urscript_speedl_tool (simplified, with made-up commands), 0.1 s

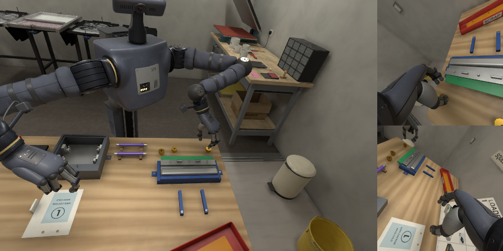R -281 470 295, 0 100 0, 100 0 -8, 62, tips 15 8 125, 24 86 125, 6 86 125, -10 40 66, -22 39 60. L 153 570 624, 0 100 -1, -78 0 63, 39, tips 15 -20 124, 24 -74 126, 6 -73 125, -10 -40 66, -22 -39 60. Base. Camera 670, 8 61 78, 99 -13 0

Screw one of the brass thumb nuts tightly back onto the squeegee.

right: speedl(in_tool([0.000, 0.000, 0.000, 0.00, 0.00, 0.00]), a=5)
right: rq_move(88)
right: set_thumb([0.000, 0.000, 0.000])
right: set_index([0.000, 0.000, 0.000])
right: set_middle([0.000, 0.000, 0.000])
right: set_ring([0.000, 0.000, 0.000])
right: set_little([0.000, 0.000, 0.000])
left: speedl(in_tool([-0.065, -0.009, 0.001, 0.02, -0.03, -0.66]), a=5)
left: rq_move(168)
left: set_thumb([0.005, -0.035, -0.010])
left: set_index([-0.005, 0.022, -0.005])
left: set_middle([0.000, 0.022, -0.005])
left: set_ring([0.000, 0.000, 0.000])
left: set_little([0.000, 0.000, 0.000])
set_base([0.000, 0.000, 0.00])
